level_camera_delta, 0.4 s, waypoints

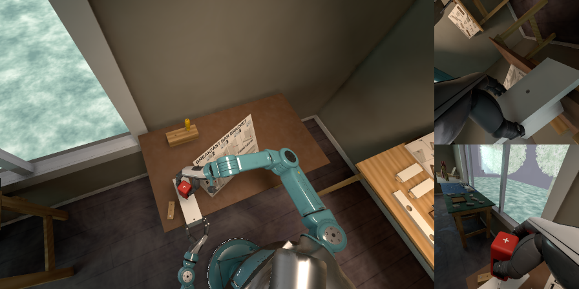R -71 789 199, -31 83 -46, -84 -1 55, 35, tips 13 20 124, 18 70 125, 3 71 125. L -34 1055 102, -38 8 92, -93 -1 -38, 69, tips 15 -7 124, 20 -90 125, 4 -91 125. Base. Camera 1910, 7 89 45, 100 -7 0

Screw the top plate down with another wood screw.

R500504500500500499486t505544482i502471489m502485495 L500499499500500499486t504453488i500532496m500519497 B500500500
